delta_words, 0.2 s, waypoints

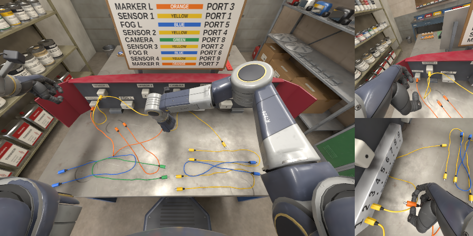R -79 545 394, -47 79 40, 83 55 -11, 2, tips 18 34 106, 24 57 108, 7 45 63, -10 43 56, -22 42 51. L -444 332 363, 32 93 20, 50 1 -86, 15, tips 17 -26 106, 17 -68 108, 6 -43 74, -10 -40 66, -21 -39 60. Base. Head 0 52. Camera 1435, 0 79 61, 100 0 0

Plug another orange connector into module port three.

R left 2 down 12 away 23 ccw 3 tipleft 1 close 2t502513493i498486491m500500500r500500500l500500500 L right 0 open 1i500500500m500500499r500500500l501500499 B500500500 E499500
